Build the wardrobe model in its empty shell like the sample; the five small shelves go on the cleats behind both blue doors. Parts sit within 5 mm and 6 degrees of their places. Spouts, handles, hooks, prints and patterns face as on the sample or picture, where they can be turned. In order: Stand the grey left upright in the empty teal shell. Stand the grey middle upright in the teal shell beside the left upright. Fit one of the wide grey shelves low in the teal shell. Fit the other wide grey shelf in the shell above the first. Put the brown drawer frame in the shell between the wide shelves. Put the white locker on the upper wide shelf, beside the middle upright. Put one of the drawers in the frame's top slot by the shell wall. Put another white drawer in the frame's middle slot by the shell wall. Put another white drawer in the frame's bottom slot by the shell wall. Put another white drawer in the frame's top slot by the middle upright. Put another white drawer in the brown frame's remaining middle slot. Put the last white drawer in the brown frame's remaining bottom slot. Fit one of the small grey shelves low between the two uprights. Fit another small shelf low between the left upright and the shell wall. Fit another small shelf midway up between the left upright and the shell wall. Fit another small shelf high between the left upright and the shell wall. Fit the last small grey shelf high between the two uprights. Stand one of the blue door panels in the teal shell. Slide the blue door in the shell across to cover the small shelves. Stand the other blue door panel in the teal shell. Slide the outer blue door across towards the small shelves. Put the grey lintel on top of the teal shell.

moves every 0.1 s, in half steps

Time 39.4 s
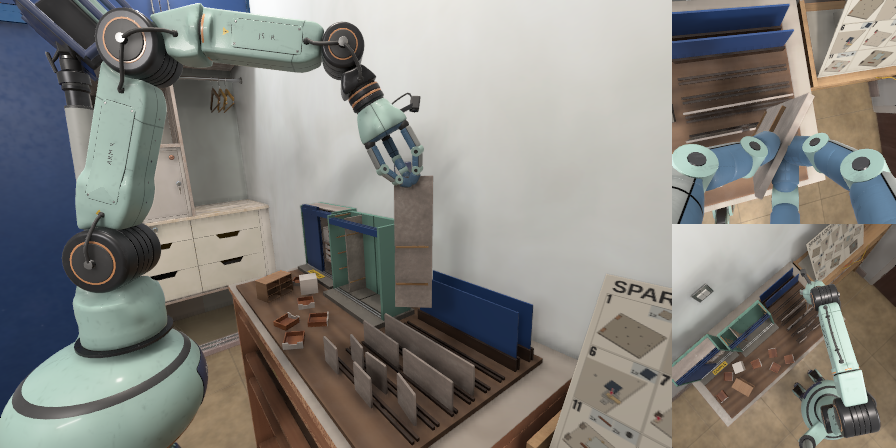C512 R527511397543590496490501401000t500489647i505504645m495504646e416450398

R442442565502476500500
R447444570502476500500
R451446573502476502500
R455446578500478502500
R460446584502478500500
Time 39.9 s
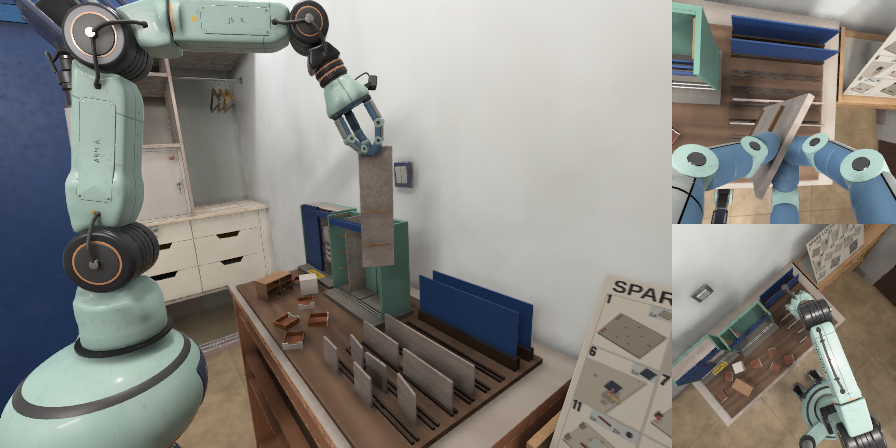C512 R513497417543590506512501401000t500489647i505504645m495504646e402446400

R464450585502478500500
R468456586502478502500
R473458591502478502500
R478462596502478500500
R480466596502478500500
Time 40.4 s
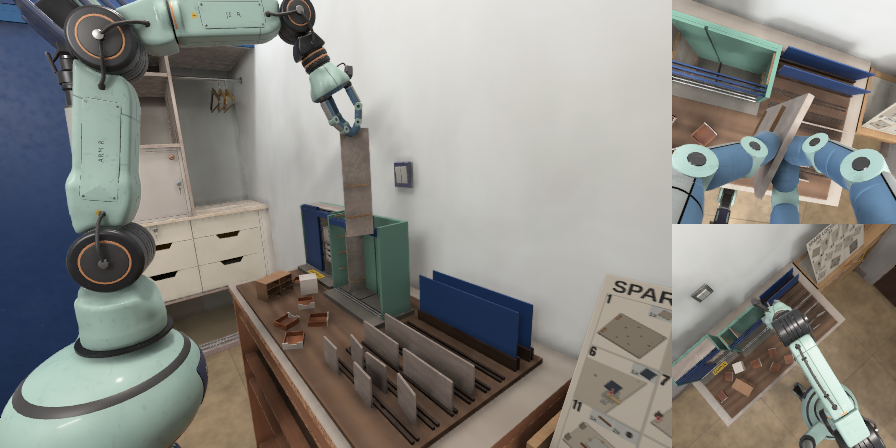C512 R505485442541590515532502405000t500489647i505504645m495504646e400446401

R485472599502478500500
R490476602502478500500
R497486598502480500500
R504492591502480500500
R513498573502484500500
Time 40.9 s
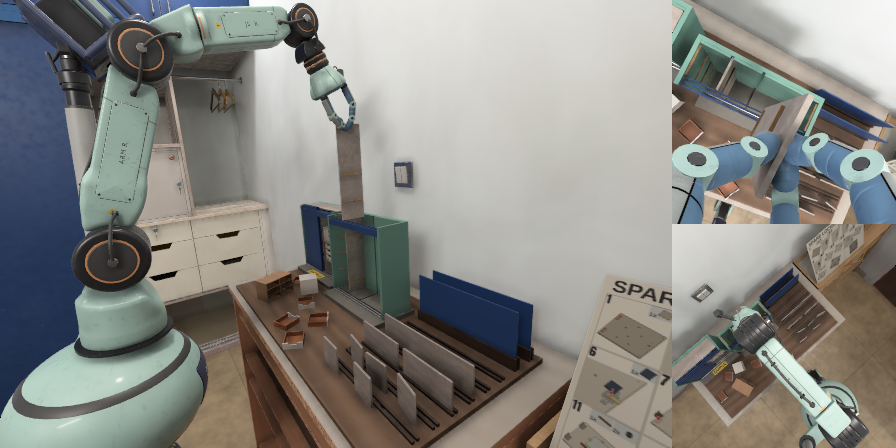C512 R504480468537590523549502413000t500489647i505504645m495504646e409449409

R520504549502492500500
R525506532
R527506521
R526506515
R521506512
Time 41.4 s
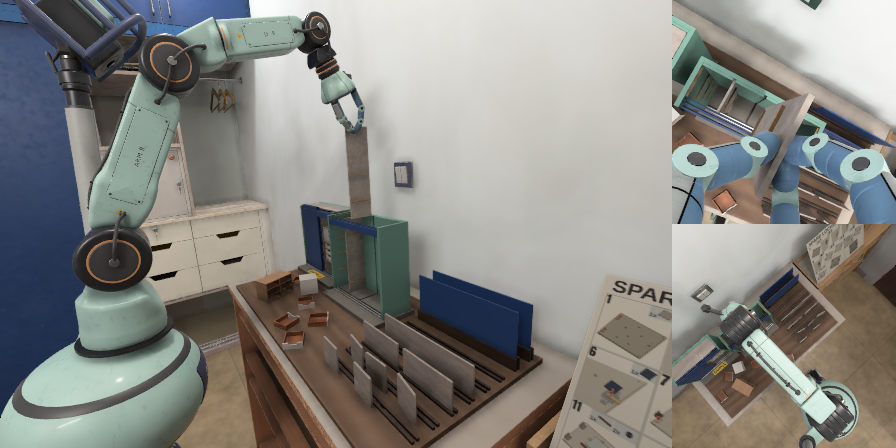C512 R511482475537590525551503414000t500489647i505504645m495504646e418453415

hold
hold
hold
hold
hold
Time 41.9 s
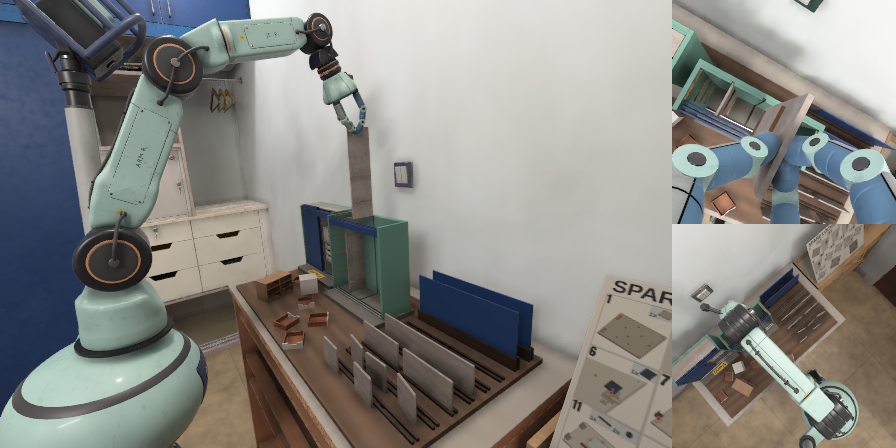C512 R511482476537589525551503414000t500489647i505504645m495504646e419453416

R502504502502498500500
R502506502502496500500
R502508502502496500500
R503508504502498500500
R505506507
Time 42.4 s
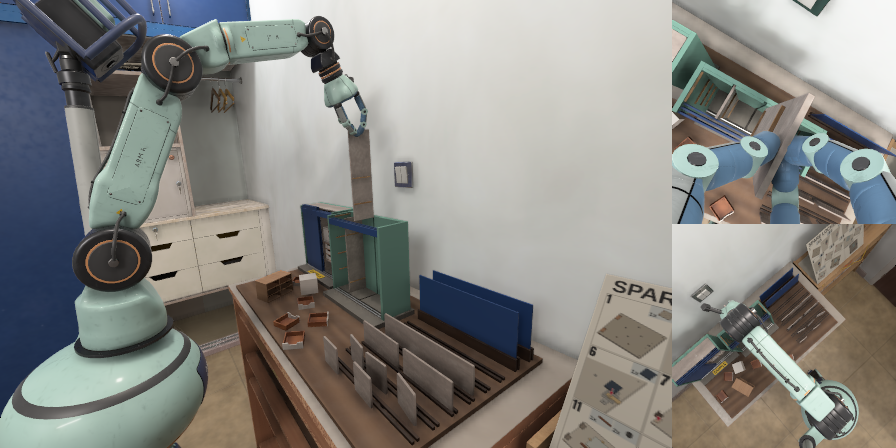C512 R512484477537589527553504415000t500489647i505504645m495504646e419453415

R506504509
R506502509
R504502509
R502502510
R500500508
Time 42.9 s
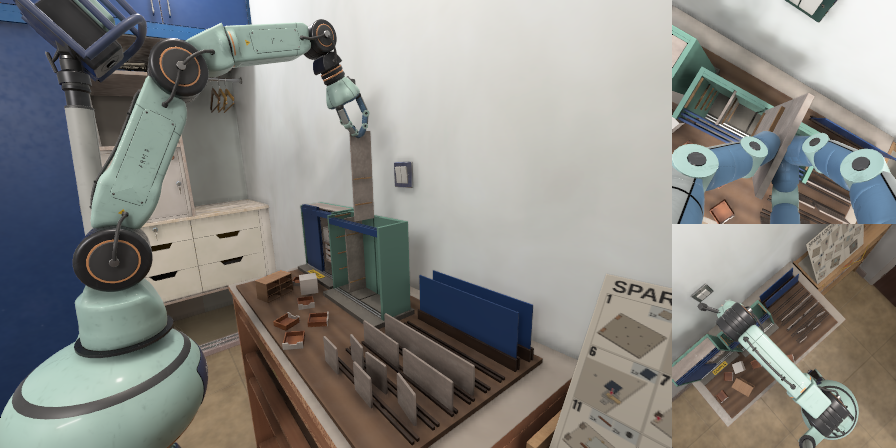C512 R513485479537589527553504415000t500489647i505504645m495504646e421454417

R499500506
R501500504
R504502501
R506504499
R504508497
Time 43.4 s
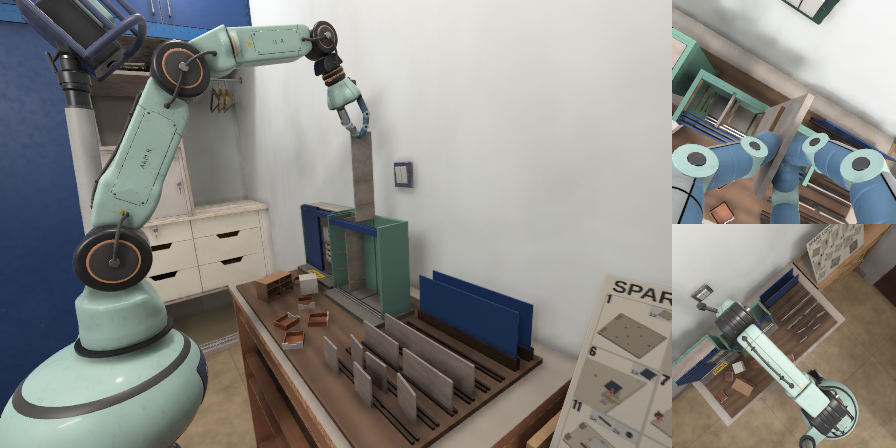C512 R514485480537589527553504415000t500489647i505504645m495504646e421455418

R502510498
R500510498
R500510500
R500506500
hold
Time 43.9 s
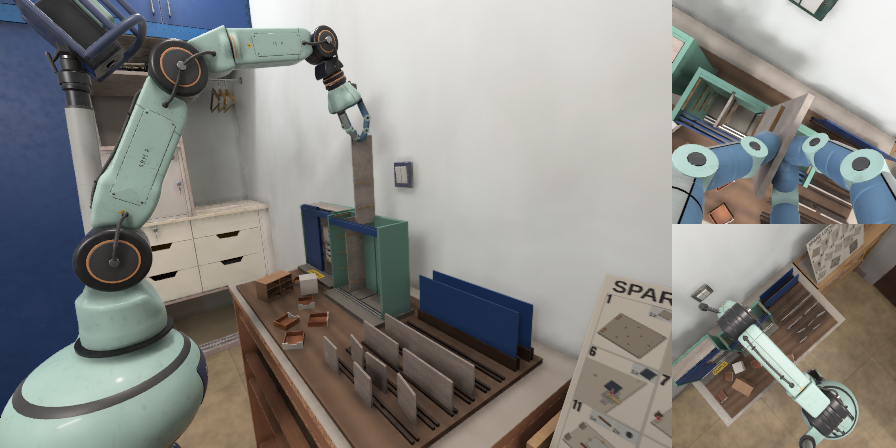C512 R514488479537589527553504415000t500489647i505504645m495504646e421454417

hold
R498508498
R498518498500500502500
R498526498496500509500
R500530500489500518500
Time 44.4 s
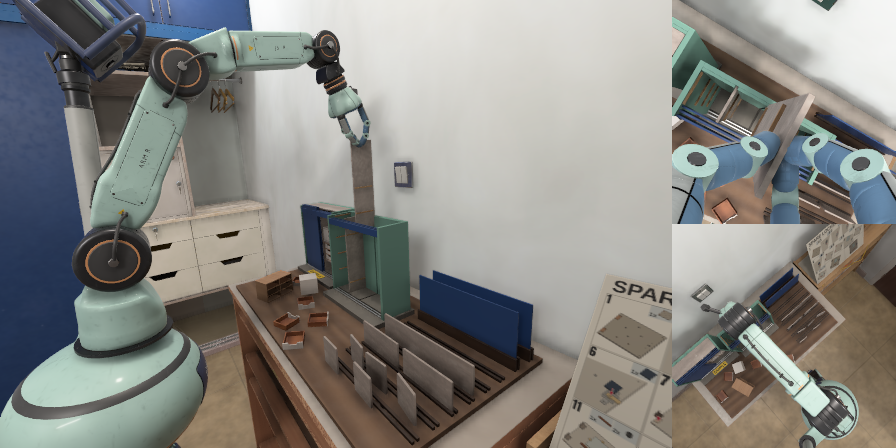C512 R513492479533591525553504415000t500489647i505504645m495504646e421454417

R502532502485500526500
R502534502482500530500
R502542502480500535500
R502552502480500533500
R505562503482500530500
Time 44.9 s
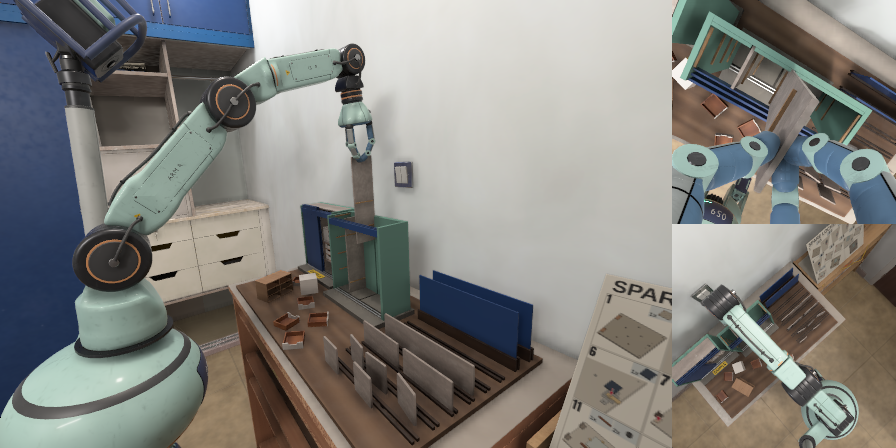C512 R513503479506599509551505414000t500489647i505504645m495504646e439469429

R503568504485500526500
R502574502490500520500
R502574500493500514500
R500572500495500507500
R500572502
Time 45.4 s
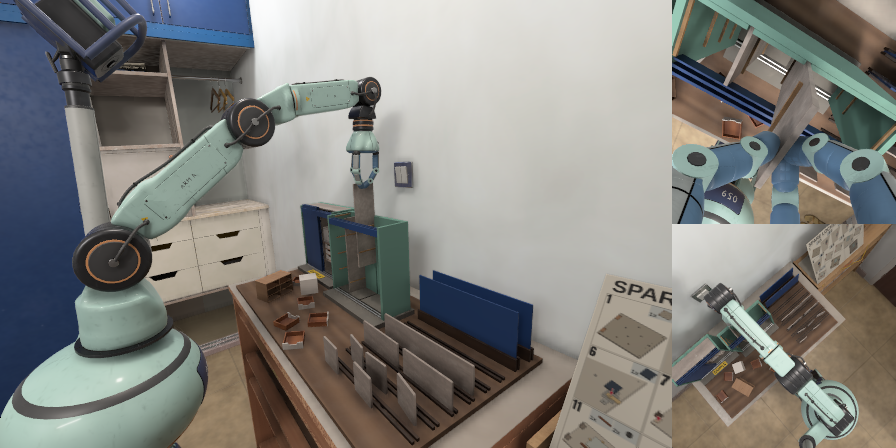C512 R514523479492600501551505414000t500489647i505504645m495504646e447479434

R500572500503500495500
R500570500506500489500
R498566498506500489500
R498562498506500491500
R500554500505500493500
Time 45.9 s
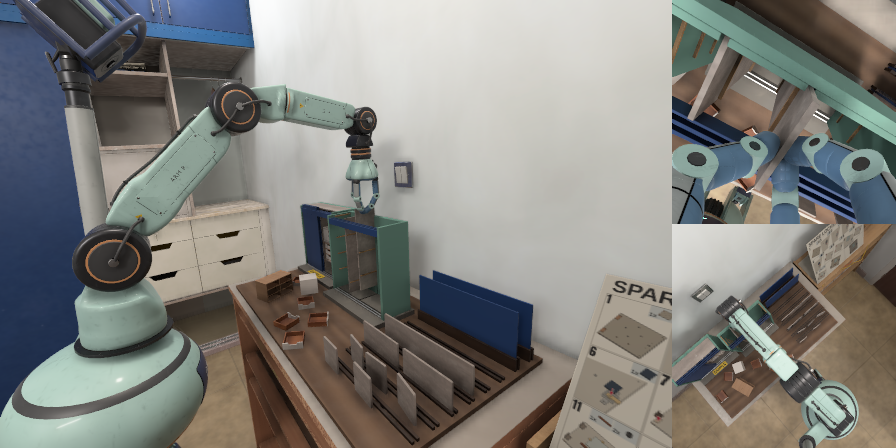C512 R514541479499600506551505414000t500489647i505504645m495504646e442472430

R500544500
R500530500502500498500
R500520500
R500512500
R500510500
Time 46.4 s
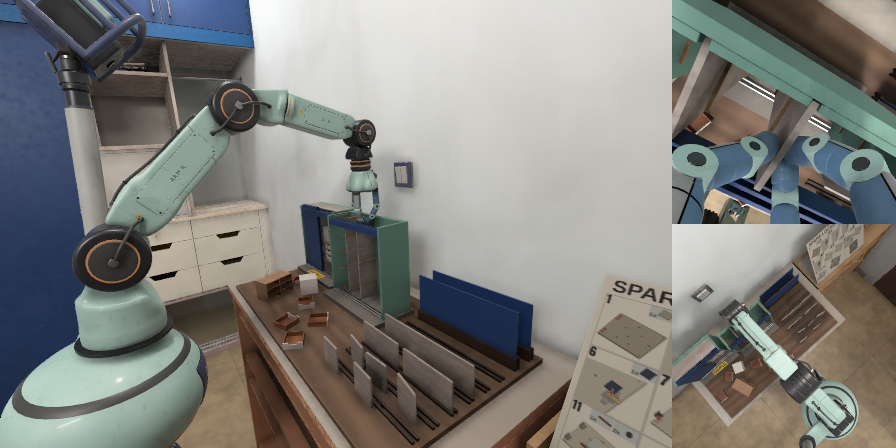C512 R514548479500600506551505414000t500489647i505504645m495504646e441471430

hold
R500502500
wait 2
Rt500513493i485491490m515491490
Rt500505498i495497497m505497497
R500498500t500499500i501500500m499500500
Rt500497500i503501500m497501500
Rt500495500i504502500m496502500
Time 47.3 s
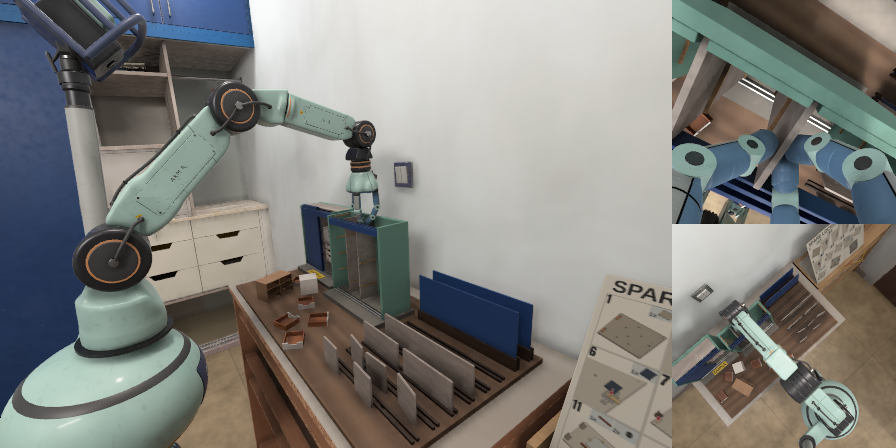C512 R514549479501600506551505414005t500486647i507505646m493505646e441471430

Rt500494499i507503500m493504500
Ri507503500
Rt500499500m495502501
Rt500501500i503501501
R500494500m498500500
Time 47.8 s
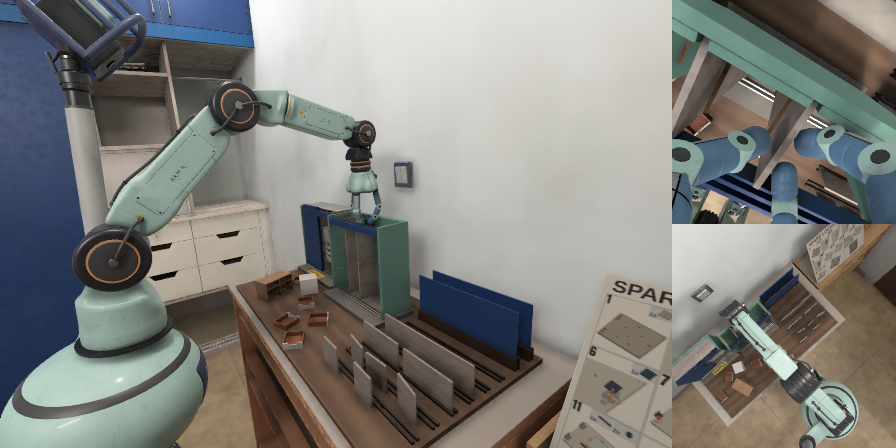C512 R514549479501600506551505414018t500482647i514508646m486509647e441471430

R500490500
hold
R500498500
hold
hold
R500488500t500499500i502501500m499501500
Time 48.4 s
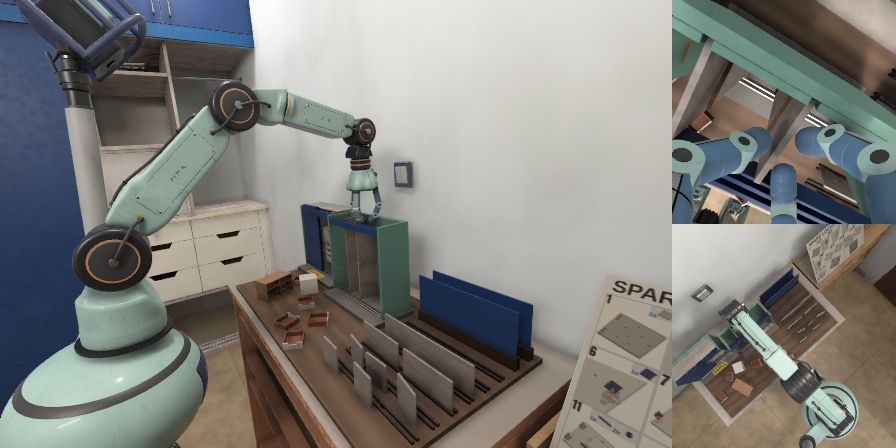C512 R514547479501600506551505414019t500482647i515509647m485509646e441471430

R500474498
R496460493500498500500
R493456483500494500500
R484472458504488499500
R472494432506480499500
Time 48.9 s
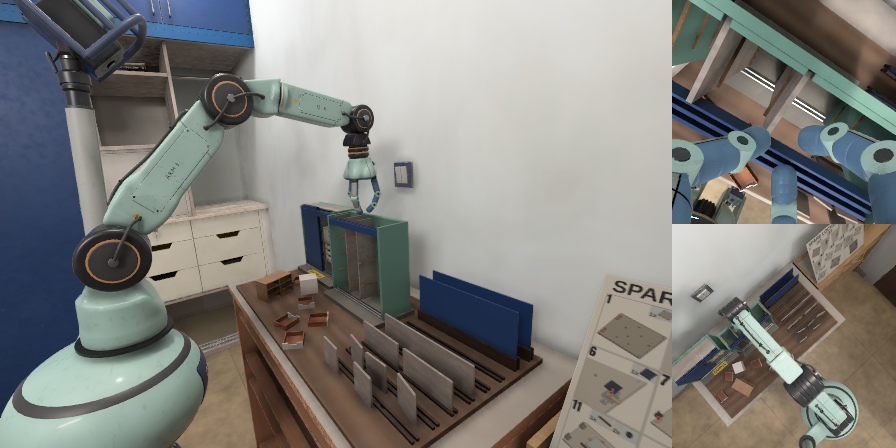C512 R512539475501600508555506417021t500481647i517510647m484509646e438466426

R471510414507474496500
R472520404507468496500
R480528400510466498500
R490534400510464498500
R500538400509462496500
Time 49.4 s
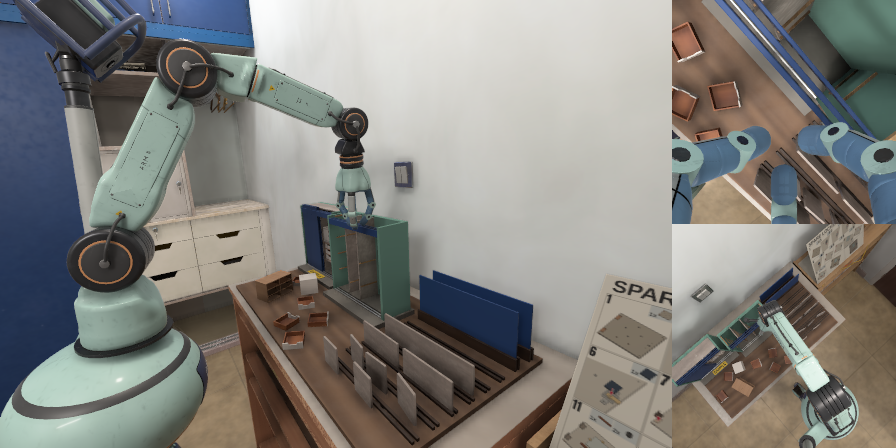C512 R505545450500599517577511437022t500481647i517510647m484509646e428456412

R509542402509462496500
R520544404509460496500
R528548407509458496500
R537550409511458496500
R542552412511458496500
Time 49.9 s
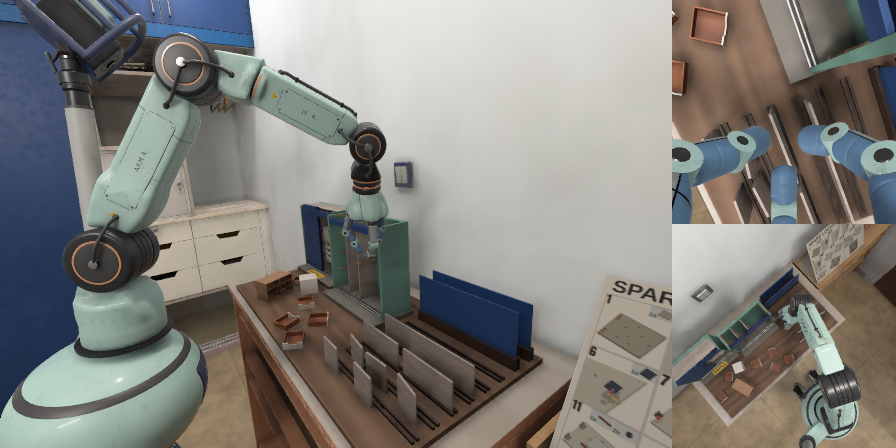C512 R511557425496596527595512471022t500481647i517510647m484509646e436459402

R545554418511456494500
R547556421511456494500
R550556423511456496500
R550558423511454496500
R545562422513452493500
